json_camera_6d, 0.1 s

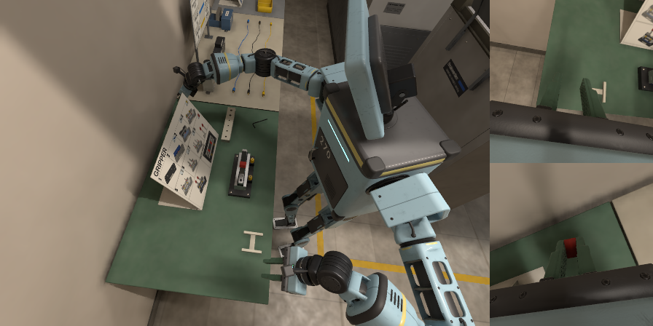R -324 -328 1192, -54 32 78, 28 -80 52, 16. L 66 313 693, -71 27 66, 17 -83 52, 30. Base. Camera 984, 6 -53 -85
{"right": {"position": [-0.324, -0.328, 1.192], "rotation": [-0.790, -0.506, -0.347, 0.284, -0.802, 0.525], "gripper": 0.016}, "left": {"position": [0.066, 0.313, 0.693], "rotation": [-0.687, -0.485, -0.541, 0.175, -0.833, 0.525], "gripper": 0.030}, "base": [0.000, 0.000, 0.000]}

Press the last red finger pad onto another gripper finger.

{"right": {"position": [-0.297, -0.334, 1.155], "rotation": [-0.792, -0.500, -0.351, 0.276, -0.805, 0.526], "gripper": 0.000}, "left": {"position": [0.066, 0.312, 0.693], "rotation": [-0.688, -0.485, -0.539, 0.175, -0.833, 0.525], "gripper": 0.030}, "base": [0.000, 0.000, 0.000]}
